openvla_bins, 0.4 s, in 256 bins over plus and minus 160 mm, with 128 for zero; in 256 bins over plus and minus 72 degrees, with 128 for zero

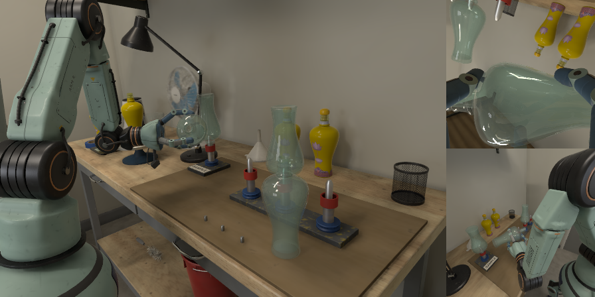R -99 -48 917, 100 -6 -3, 0 -45 89, 93, tips 0 -54 147, 46 25 147, -50 28 147. Base. Camera 419, -7 -95 -29

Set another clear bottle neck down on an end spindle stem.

142 120 109 187 129 126 140 128 128 128 128 129 128 128 128 128 128 128 128
